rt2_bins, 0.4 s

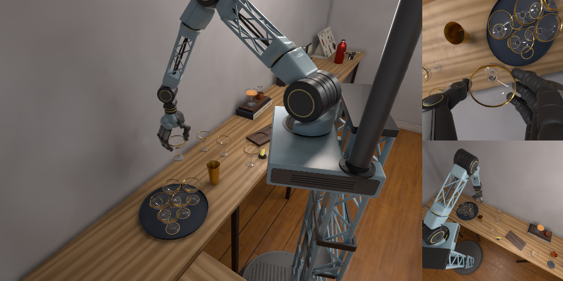R 646 -208 289, -1 0 -100, 67 75 -1, 87, tips 0 -57 176, 30 47 178, 0 53 178, -30 44 178. Camera 172 817 1072, 22 -79 -58, -97 -24 -5

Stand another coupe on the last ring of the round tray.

0 164 194 124 128 128 155 135 128 128 128 128 128 128 128 128 128 128 128 128
